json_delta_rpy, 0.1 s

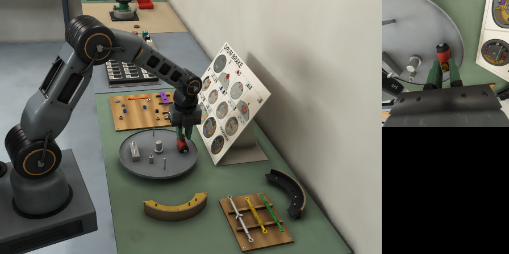R 515 58 86, 0 -1 -100, 98 -20 0, 18. Base. Camera 35 -845 807, 40 72 -56, 89 -45 7

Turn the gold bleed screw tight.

{"arm": {"rotation": {"roll": 0.2, "pitch": 0.3, "yaw": 12.1}}}
